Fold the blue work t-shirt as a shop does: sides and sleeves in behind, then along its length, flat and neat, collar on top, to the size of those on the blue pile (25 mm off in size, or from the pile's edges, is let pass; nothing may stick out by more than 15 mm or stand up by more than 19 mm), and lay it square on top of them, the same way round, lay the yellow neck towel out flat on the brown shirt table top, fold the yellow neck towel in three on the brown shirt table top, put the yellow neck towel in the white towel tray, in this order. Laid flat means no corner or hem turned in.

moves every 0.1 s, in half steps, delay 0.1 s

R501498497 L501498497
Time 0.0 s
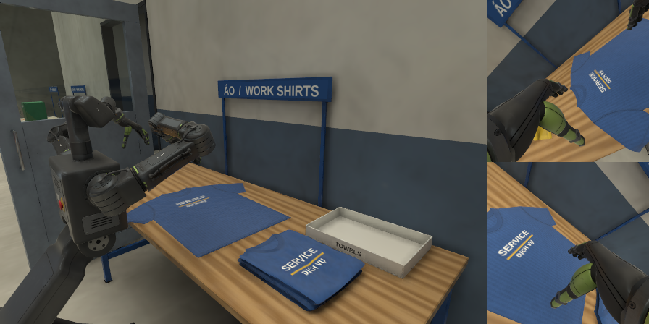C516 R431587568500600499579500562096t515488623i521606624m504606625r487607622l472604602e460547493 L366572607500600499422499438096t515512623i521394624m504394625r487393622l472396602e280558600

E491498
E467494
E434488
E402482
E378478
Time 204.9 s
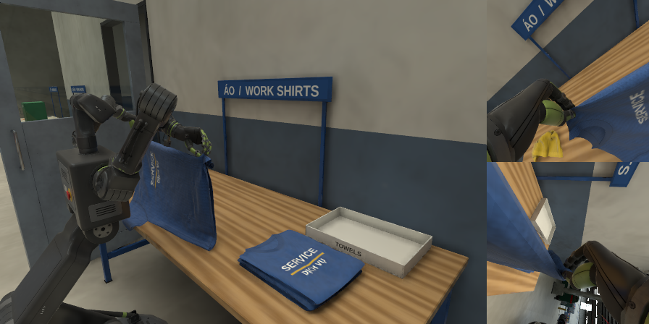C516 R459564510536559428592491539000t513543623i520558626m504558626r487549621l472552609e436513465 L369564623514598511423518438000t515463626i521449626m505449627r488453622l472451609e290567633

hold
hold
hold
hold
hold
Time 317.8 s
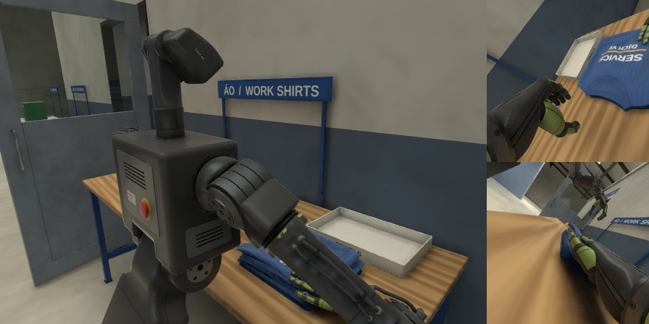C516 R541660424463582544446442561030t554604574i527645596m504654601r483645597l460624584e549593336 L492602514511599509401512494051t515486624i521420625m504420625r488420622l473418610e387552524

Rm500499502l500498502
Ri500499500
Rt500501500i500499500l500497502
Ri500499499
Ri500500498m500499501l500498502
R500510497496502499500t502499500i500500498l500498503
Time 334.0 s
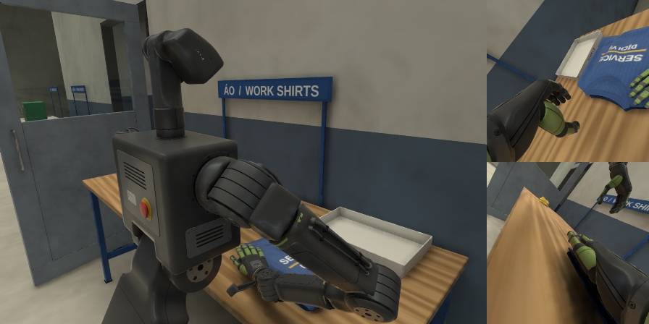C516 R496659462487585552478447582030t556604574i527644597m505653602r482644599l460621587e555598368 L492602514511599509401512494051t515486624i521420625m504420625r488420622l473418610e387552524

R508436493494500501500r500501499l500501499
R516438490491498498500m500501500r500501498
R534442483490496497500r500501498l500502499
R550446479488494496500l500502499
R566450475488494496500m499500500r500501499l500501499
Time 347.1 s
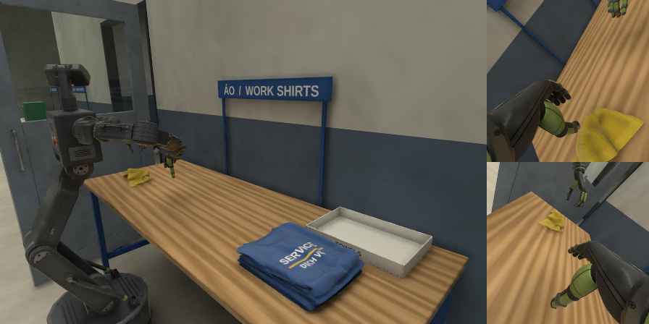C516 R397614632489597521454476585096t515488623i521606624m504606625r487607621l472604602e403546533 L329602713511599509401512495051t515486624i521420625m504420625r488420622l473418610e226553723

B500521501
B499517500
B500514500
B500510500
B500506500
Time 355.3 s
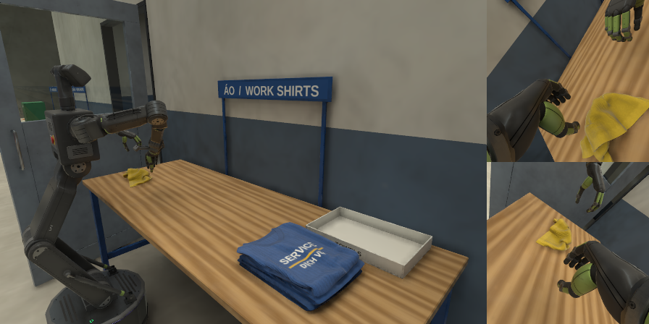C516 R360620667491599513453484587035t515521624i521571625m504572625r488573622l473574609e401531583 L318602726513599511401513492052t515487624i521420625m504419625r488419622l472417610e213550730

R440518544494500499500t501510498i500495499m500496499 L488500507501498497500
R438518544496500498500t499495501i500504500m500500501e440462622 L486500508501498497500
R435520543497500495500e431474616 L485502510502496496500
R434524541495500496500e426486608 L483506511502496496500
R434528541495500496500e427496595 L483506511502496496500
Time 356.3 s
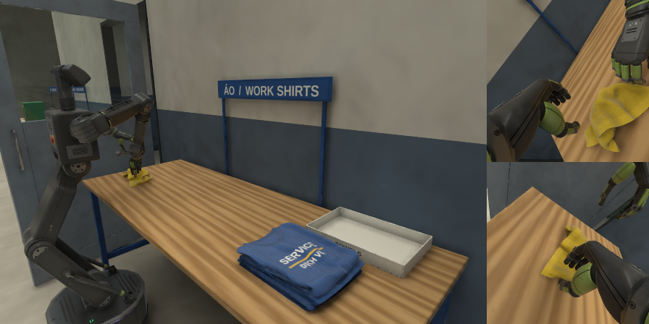C516 R328636690497600504452496588034t515522624i521572625m504571626r488572622l473574609e370523637 L310606734518597514403520487052t515487624i521420625m504419625r488419622l472417610e205544724

R471544518496500498500e466540533 L488506507504494495500
R482536513e477538524 L490504504502496496500
R491524508499500498500e488528515 L493500500501498497500
R497512502e493512507
hold
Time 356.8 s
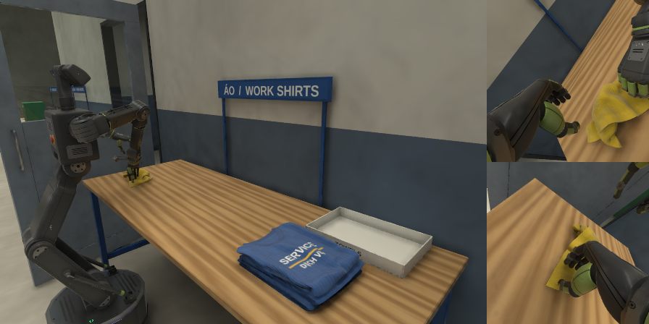C516 R322646695499600500452500588034t515522624i521572625m504571626r488572622l473574609e362533645 L307608736521596517404524484052t515487624i521420625m504419625r488419622l472417610e202541721

L501498497
hold
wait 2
R501498497
L501498494
R500498496
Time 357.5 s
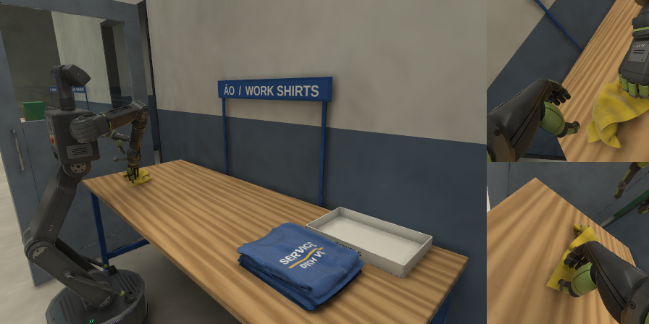C516 R322646695499600500452499588034t515522624i521572625m504571626r488572622l473574609e362533645 L307608736521596517404524484052t515487624i521420625m504419625r488419622l472417610e202542721

L501498497502500499500
L501498497
hold
R501500497
R500504500501498502500
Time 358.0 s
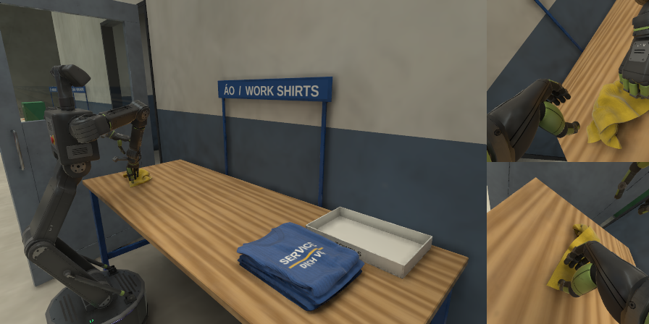C516 R322646695499600500452499588034t515522624i521572625m504571626r488572622l473574609e362533645 L308608736521596518404524484052t515487624i521420625m504419625r488419622l472417610e202542721

R500508500
R500510500
R499514498
R499514498501500502500
R499510498
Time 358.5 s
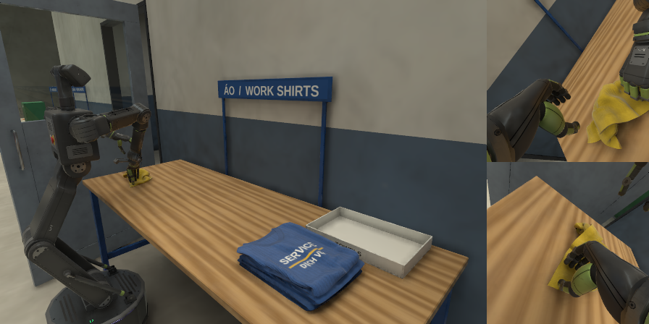C516 R322649695498600501451499587034t515522624i521572625m504571626r488572622l473574609e363537645 L308608736521596518404524484052t515487624i521420625m504419625r488419622l472417610e202542721

hold
hold
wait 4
R501496497
hold
hold
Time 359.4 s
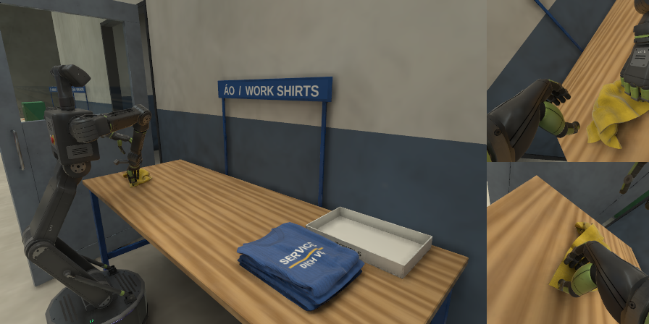C516 R322650695498600501451498587034t515522624i521572625m504571626r488572622l473574609e364539645 L308608736521596518404524484052t515487624i521420625m504419625r488419622l472417610e202542721

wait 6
R500494500496500505500
R500490500492500510500
R502488499487500513500
R502486499484500517500
R503484501484500517500
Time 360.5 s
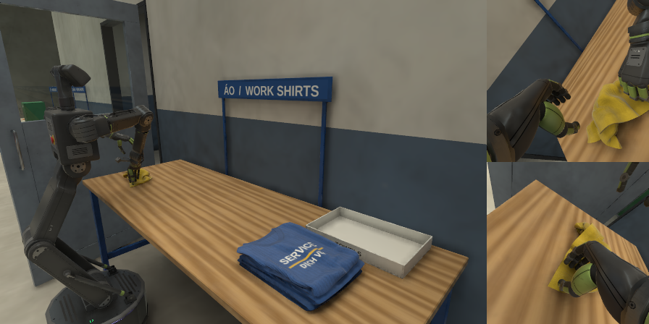C516 R322649695492600495451500587034t515522624i521572625m504571626r488572622l473574609e367540643 L308608736521596518404524484052t515487624i521420625m504419625r488419622l472417610e202542721

R503484501484500517500
R502486499488500515500
R502488499490500511500
R501494497494500506500
hold
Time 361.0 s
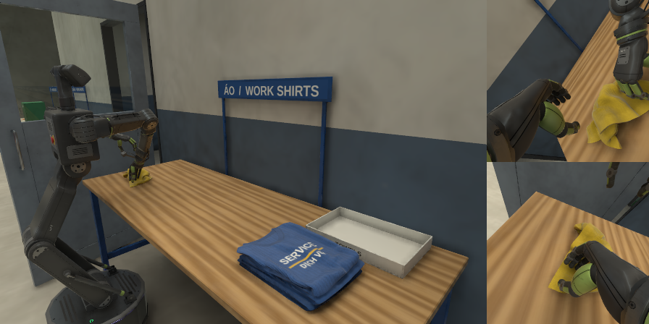C516 R322645695478596482451505587034t515522624i521572625m504571626r488572622l473574609e374545639 L308608736521596518404524484052t515487624i521420625m504419625r488419622l472417610e202542721

hold
hold
Re507510496
Re512516493
Re510520489
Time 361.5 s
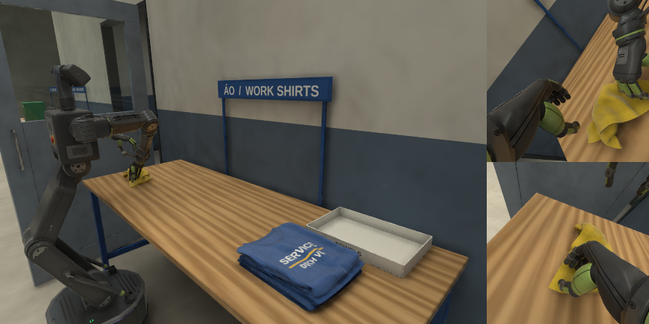C516 R322645695477596481451505587034t515522624i521572625m504571626r488572622l473574609e375546638 L308608736521596518404524484052t515487624i521420625m504419625r488419622l472417610e202542721

Re513522487
R499496498e513524487
Re516530483
Re516536481
Re517542478
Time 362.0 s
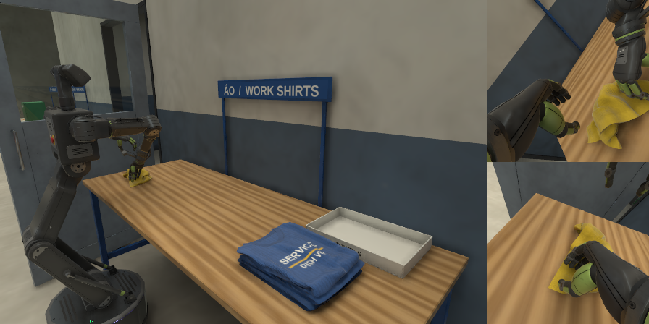C516 R322645695477596481451505587034t515522624i521572625m504571626r488572622l473574609e379552634 L308608736521596518404524484052t515487624i521420625m504419625r488419622l472417610e202542721

Re514550477
Re514556473
Re510560470
R501498497e506568468
Re499570468
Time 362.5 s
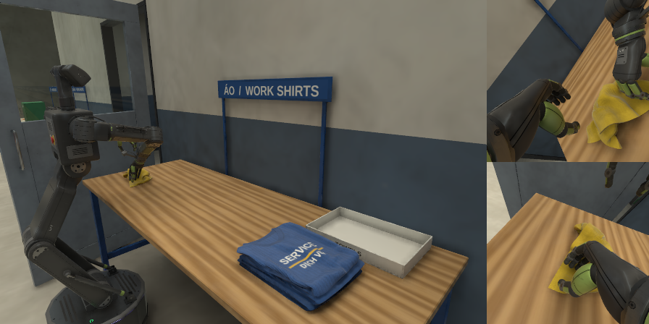C516 R322645695477595481451505587034t515522624i521572625m504571626r488572622l473574609e383565627 L308608736521596518404524484052t515487624i521420625m504419625r488419622l472417610e202542721

Re493572469
Re485572472
R501500497e484558477
Re489528490
hold
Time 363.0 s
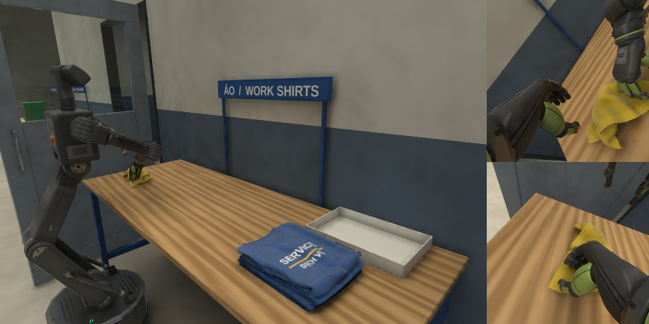C516 R322645695477595481451505587034t515522624i521572625m504571626r488572622l473574609e381583619 L308608736521596518404524484052t515487624i521420625m504419625r488419622l472417610e202542721

hold
R499500498506502494500
R498504497510502489500
R497506495513500483500
R497508495516500481500
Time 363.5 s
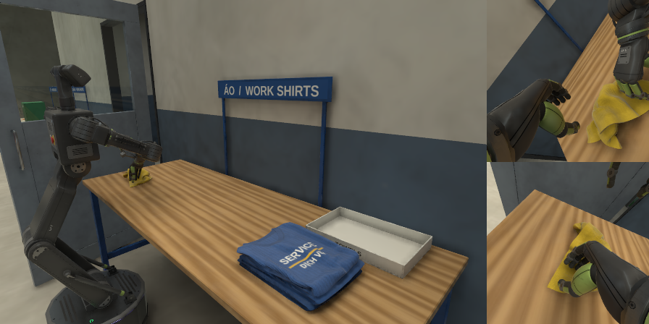C516 R322646695482597486452504588034t515522624i521572625m504571626r488572622l473574609e381584618 L308608736521596518404524484052t515487624i521420625m504419625r488419622l472417610e202542721

R495512496518502479500
R495514496516502481500
R495512496512500485500
R498512497506500491500
R501512497502500496500
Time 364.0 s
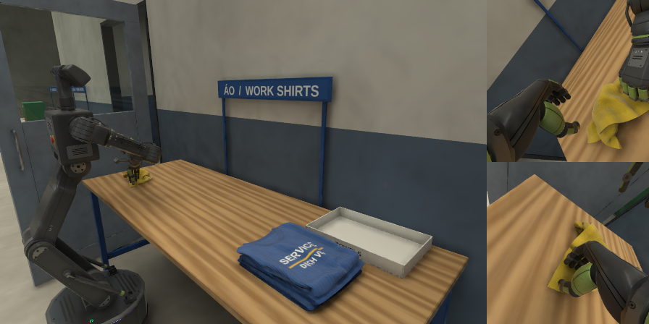C516 R321650695499600499453500588034t515522624i521572625m504571626r488572622l473574609e381586617 L308608736521596518404524484052t515487624i521420625m504419625r488419622l472417610e202542721

R501508497503500498500
R501504497
Ri500500501
Rm500501500
hold
Rt500505500i500494500m500496500r500495500l500495500
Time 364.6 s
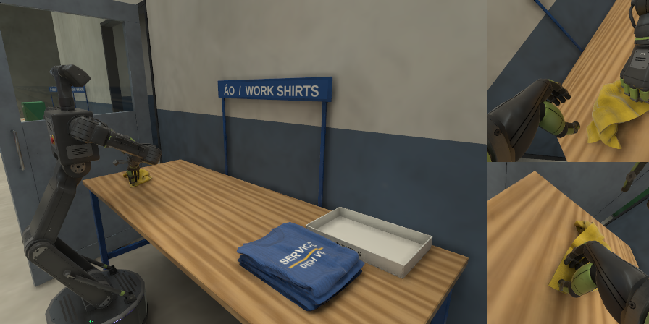C516 R321651695500600501453499588034t515522624i521571626m504571625r488572622l473574609e380587616 L308608736521596518404524484052t515487624i521420625m504419625r488419622l472417610e202542721

hold
Ri500493499m500495500r500495500l500495500
Rt500504500i500493500m500495500r500495500l500495500
Rt500504500m500495500r500495500l500495500
Rt500504500i500495500m500495500r500495500l500495500
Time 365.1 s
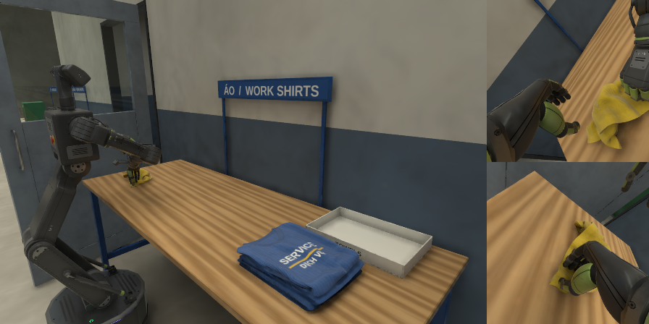C516 R321651696500600501453499588022t515526624i521563626m504565625r488565622l472567609e380587616 L308608736521596518404524484052t515487624i521420625m504419625r488419622l472417610e202542721

Rt500505500i500493499m500495500r500495500l500495500
Rt500505500i500493500m500495500r500495500l500495500
Rt500505500i500494500m500495500r500495500l500495500
Rt501505500i500494500m500494500r500495500l500495500
Rt500506500i500493499m500494500r500495500l500495500
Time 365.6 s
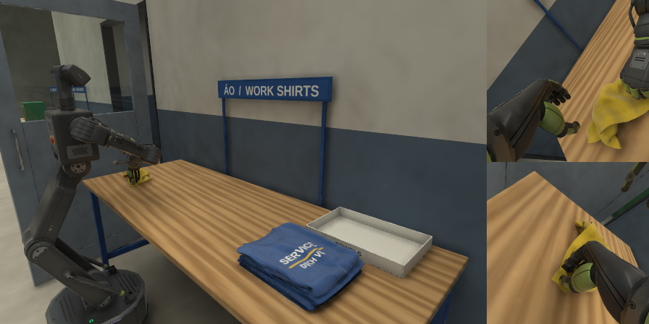C516 R321651696500600501453499588010t515532625i521555626m504559626r487557622l472559609e380587616 L308608736521596518404524484052t515487624i521420625m504419625r488419622l472417610e202542721

Rt500506500i500493499m500494500r500495500l500495500
Rt500507499i500494498m500493499r500495500l500494500
Rt500502499m500493499r500495500l500494500
Ri500498499m500493499r500495500
Rt502519495i499491497m500497498
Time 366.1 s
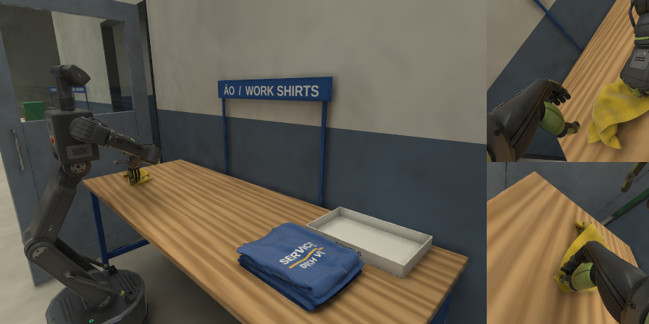C516 R321651696500600501453499588002t514532625i521549625m504550626r487549622l472550610e380587616 L308608736521596518404524484052t515487624i521420625m504419625r488419622l472417610e202542721

Rt504533487i498485493m500494495
Rt506543479i497479490m501491494
hold
hold
hold
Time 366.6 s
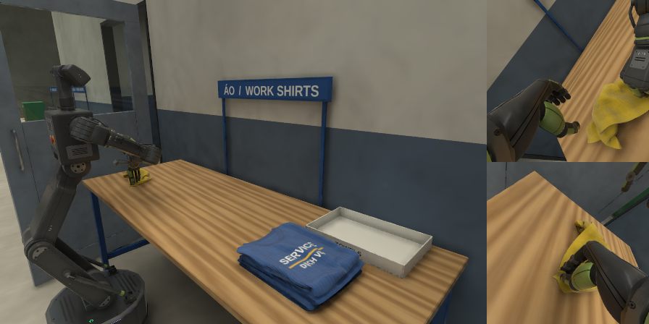C516 R322651696500600501453499588000t515535625i522551626m505550625r487547622l472549609e380587616 L308608736521596518404524484052t515487624i521420625m504419625r488419622l472417610e202542721

Rt505540479i496477488
R500504496
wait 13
R501500494
R502494492
R503486489
